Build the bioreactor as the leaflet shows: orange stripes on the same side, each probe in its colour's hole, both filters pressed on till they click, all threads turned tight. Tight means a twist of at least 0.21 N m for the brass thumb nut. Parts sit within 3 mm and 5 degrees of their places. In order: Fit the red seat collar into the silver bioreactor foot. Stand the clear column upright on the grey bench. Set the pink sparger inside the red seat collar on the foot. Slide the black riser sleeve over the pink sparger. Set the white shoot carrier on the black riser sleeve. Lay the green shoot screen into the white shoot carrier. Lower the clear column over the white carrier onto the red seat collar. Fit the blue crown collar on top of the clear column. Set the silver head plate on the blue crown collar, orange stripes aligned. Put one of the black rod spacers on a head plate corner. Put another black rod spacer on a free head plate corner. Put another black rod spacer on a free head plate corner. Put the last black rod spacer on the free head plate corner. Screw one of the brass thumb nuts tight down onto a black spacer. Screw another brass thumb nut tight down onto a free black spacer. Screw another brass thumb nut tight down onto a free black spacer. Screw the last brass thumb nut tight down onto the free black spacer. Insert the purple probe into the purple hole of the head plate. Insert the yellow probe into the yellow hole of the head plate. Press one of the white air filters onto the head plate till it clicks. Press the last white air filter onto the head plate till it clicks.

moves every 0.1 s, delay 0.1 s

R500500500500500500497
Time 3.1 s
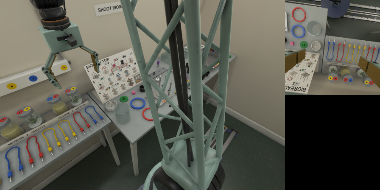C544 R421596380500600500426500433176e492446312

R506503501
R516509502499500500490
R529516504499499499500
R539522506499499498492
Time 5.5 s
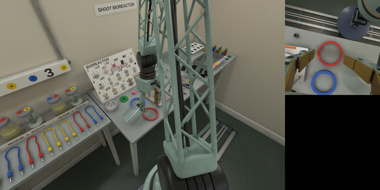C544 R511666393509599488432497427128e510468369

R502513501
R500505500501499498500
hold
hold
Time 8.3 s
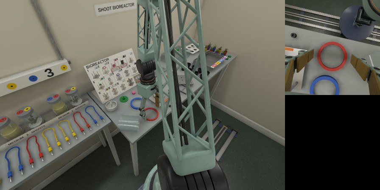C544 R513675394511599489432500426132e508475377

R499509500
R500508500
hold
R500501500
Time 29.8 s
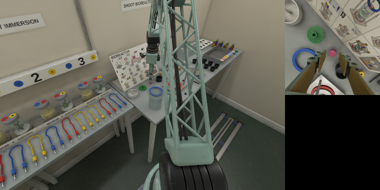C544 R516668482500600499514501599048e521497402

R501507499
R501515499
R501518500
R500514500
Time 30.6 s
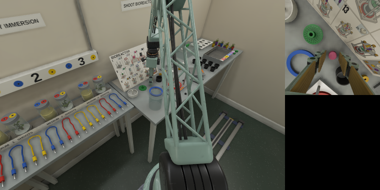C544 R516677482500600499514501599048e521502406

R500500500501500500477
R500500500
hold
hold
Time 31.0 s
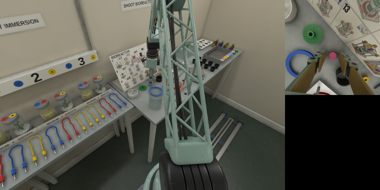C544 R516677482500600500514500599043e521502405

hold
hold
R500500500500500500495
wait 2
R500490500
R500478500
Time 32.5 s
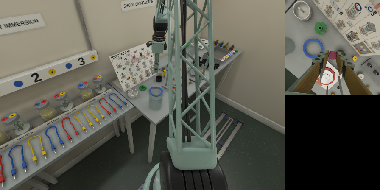C544 R527643479500600501514499599029e528482388

R544475490
R547482490499501500500
R548495489
R546506490499501499500
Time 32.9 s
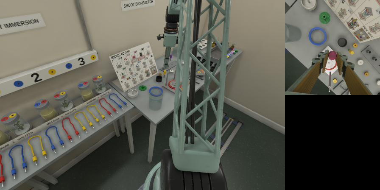C544 R545631475499600501514499599029e538476380

R540521492
R533533493
R523543494
R515548496
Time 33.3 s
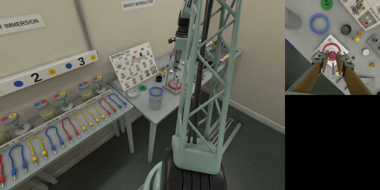C544 R563638472499600500515500599029e548479382

R507546499
R503540500
R500529499
R500518499
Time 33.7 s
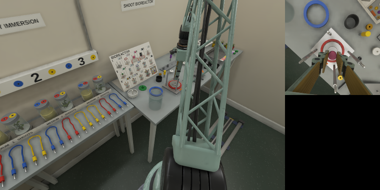C544 R567658471500600499515501599029e552488391

R500508500
hold
hold
hold
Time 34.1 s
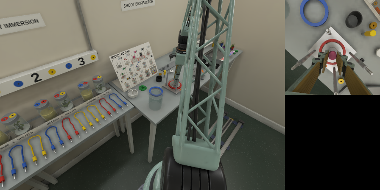C544 R567663471500600500515500599029e552490393

hold
R500504500
R500509500
R500510500
R500508499
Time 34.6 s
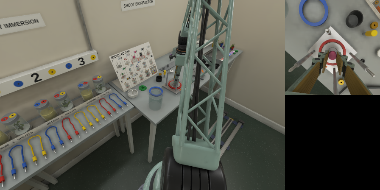C544 R567665471500600500515500599029e552491394

R500507499
R500508500
R500505500
hold
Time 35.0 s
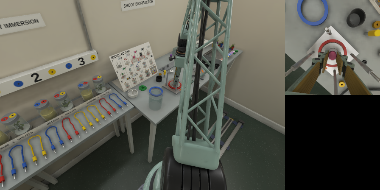C544 R567668471500600500515500599029e553493396

hold
R500500500500500500513
hold
hold
hold
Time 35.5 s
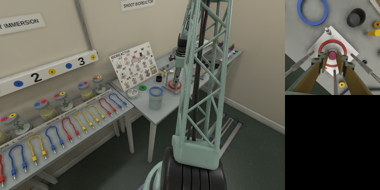C544 R567668471500600500515500599037e553493396

hold
hold
R500494500
R500482500
R500467500
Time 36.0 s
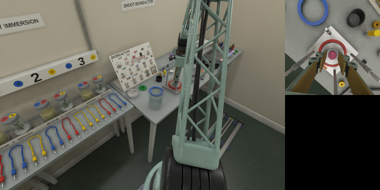C544 R567666470500600500515500599042e552492395

R500454500
R497447502499500500504
R492447505499501500500
R482454512499501500518
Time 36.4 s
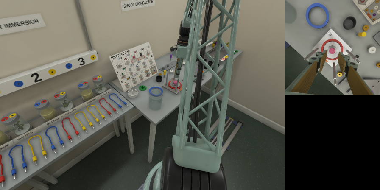C544 R566646471500600501515499599042e550483387

R472461519499502500500
R463472525499502500519
R458486528499502500500
R458504528500502500500
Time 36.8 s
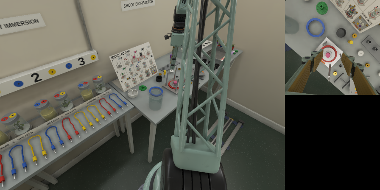C544 R554631479501600500518500598074e543478383

R461521526500502501500
R468536521501502501500
R476548516501502501500
R484552510
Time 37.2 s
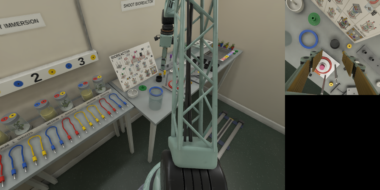C544 R539641489501600499521501598074e535486392

R491550506
R495542503
R498531501
R500519500
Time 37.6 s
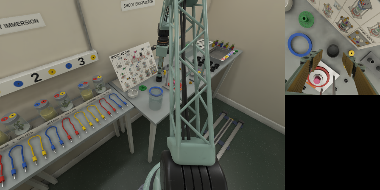C544 R535660491500600499522501598074e532498402

R500507500
hold
hold
hold
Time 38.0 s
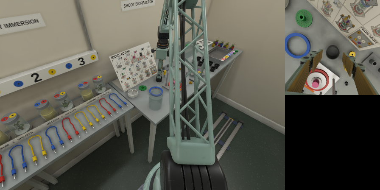C544 R535663492500600500522500598074e533500404

R500510500
R499518500
R499522501
R500518501
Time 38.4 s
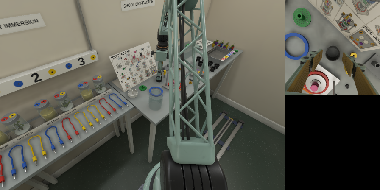C544 R535668491500600499522500598074e533502405

R500515500
R500513500
R500506500
hold
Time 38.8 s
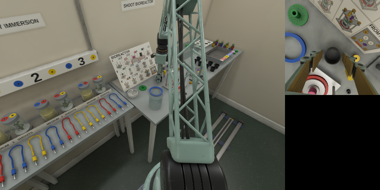C544 R535674492500600500522500598074e533506409

hold
R500500500500500500477
R500500500
hold
hold
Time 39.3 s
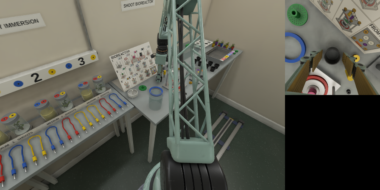C544 R535674492500600500522500598074e533506409

hold
hold
hold
hold
R500489500
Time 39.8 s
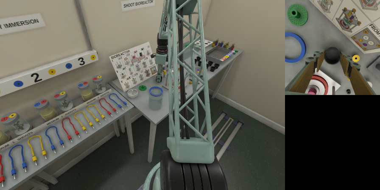C544 R535674492500600500522500598055e533506409

R500475499
R502460498
R505453497500501500500
R508449495
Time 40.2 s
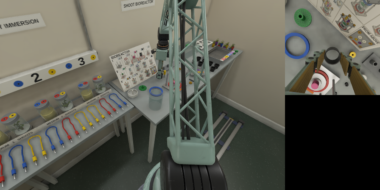C544 R535662491500600501522499598055e533500404

R512448492499502500500
R517452489499502500500
R521455486499503500500
R527462482499503500500
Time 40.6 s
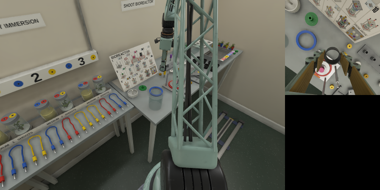C544 R541640487500600501525499597055e535487393

R532471480498504500500
R534486478498504500500
R533502478498504500500
R531519481499504499500
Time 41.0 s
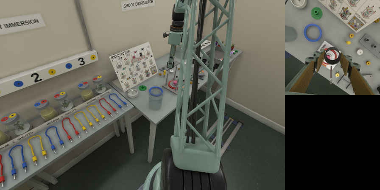C544 R554630479499600501530499595055e542478383

R528533483499504499500
R521544487
R515548490500502499500
R508545494
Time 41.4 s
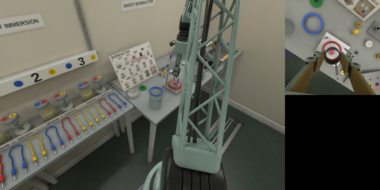C544 R565645472499600500534501594055e549481385

R504539497
R502530498
R501521499
R500509500
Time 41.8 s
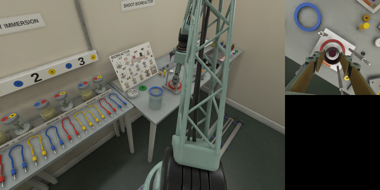C544 R567661471500600500535500594055e552489392

R500502500
hold
hold
R500504500
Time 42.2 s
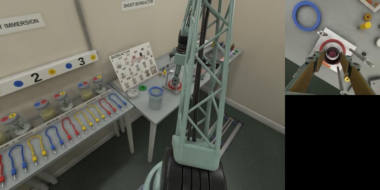C544 R567663471500600500535500594055e552490393

R500508500
R500509501
R500506500
R500505500
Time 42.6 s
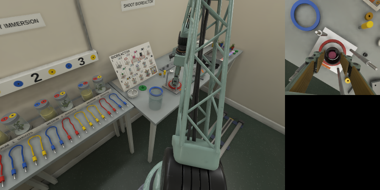C544 R567665471500600500535500594055e552491395

R500506500
hold
hold
hold
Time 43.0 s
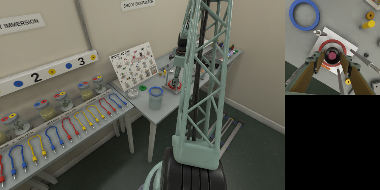C544 R567667471500600500535500594055e553492396

R500500500500500500513
hold
hold
hold
R500494500
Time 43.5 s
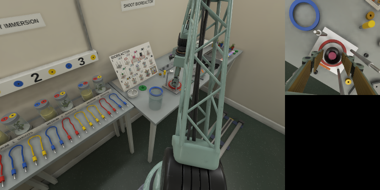C544 R567667471500600500535500594068e553492396

R500483500
R499468499
R498455499
R492448498500501500503
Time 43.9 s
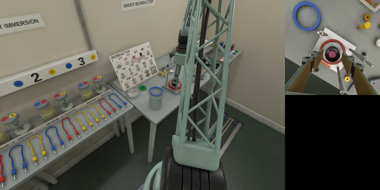C544 R567660470500600500535500594068e552488392

R484449495
R472457492499502500509
R461467489498503500500
R452478487498503500506
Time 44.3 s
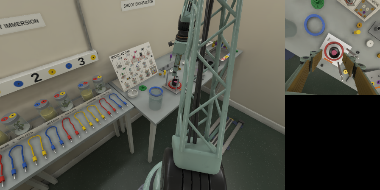C544 R560639469500600501537499593077e546476380

R448487485499503500500
R447495484499503501507
R446502483499503501500
R446507485499503501507
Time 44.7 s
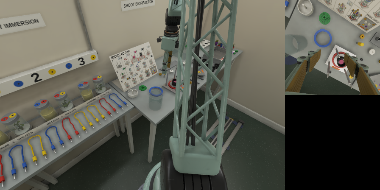C544 R539632462501600501542499591090e534470373

R446510485499504501500
R448514485499504502500
R449517484499503502500
R450519484499503502500
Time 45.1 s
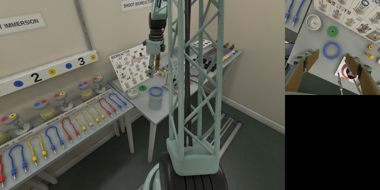C544 R516636455502600501547499588098e522469371

R450521485500503502500
R451524486500503502500
R452526486500503502500
R457528488499503502500
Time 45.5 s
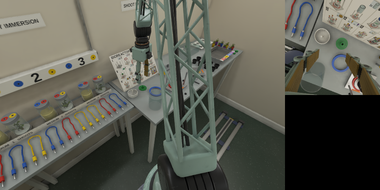C544 R495645449502600501551499586098e509471373

R463528489499502502500
R473525492500502502500
R484520495
R493513498
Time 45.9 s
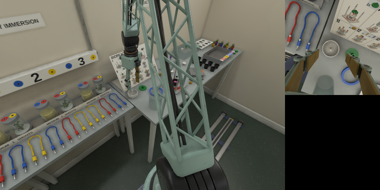C544 R479656444502600500554499584098e499477377

hold
hold
hold
hold
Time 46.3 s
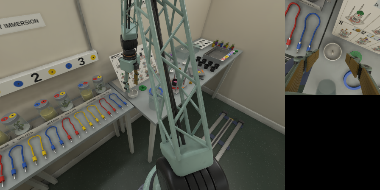C544 R478660443500600500554500584098e497478379

R500509500
R500518500
R500524500
R500523500
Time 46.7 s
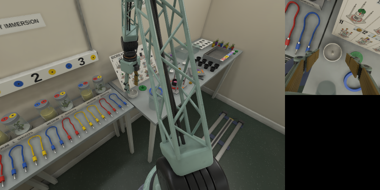C544 R478663444500600500554500584098e497480381

R500521500
R500518500
R501514499
R500511500
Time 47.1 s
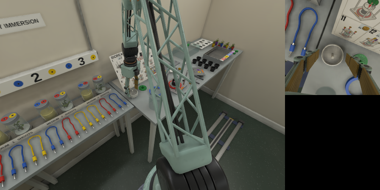C544 R478672444500600500554500584098e495486387

R500506500
hold
hold
R500500500500500500477
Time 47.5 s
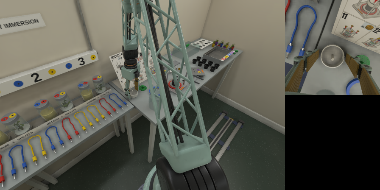C544 R478676444500600500554500584098e495488388

hold
hold
hold
hold
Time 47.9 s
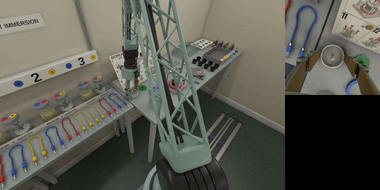C544 R478675444500600500554500584082e495488388

hold
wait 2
R502490501
R506480502
R517468504
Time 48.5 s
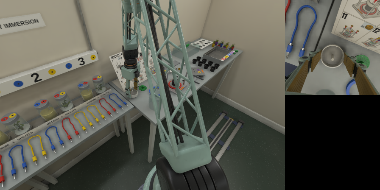C544 R478674443500600500554500584079e495487387

R528463508
R537461511
R540463512
R542466513
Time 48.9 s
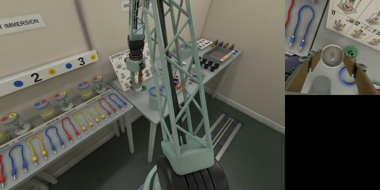C544 R489659447499600501554500584079e505478380

R543467513
R544468513
R545470513
R547471514
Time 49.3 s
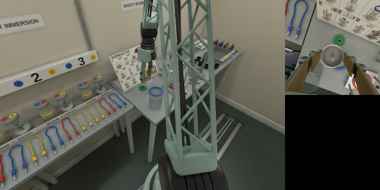C544 R507645452499600500554501584079e517472375

R547474514
R548475515
R549477515
R550481515
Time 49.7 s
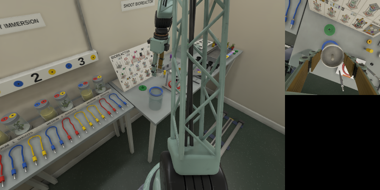C544 R527633458499600500554501584079e529468371

R551485516
R552492516
R552501515
R546513514
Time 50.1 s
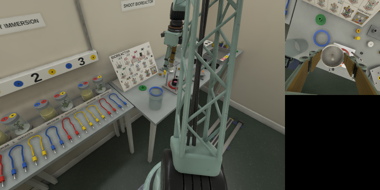C544 R549626465498600499554501584079e540470372

R538525511
R525539508
R515549505
R506550503
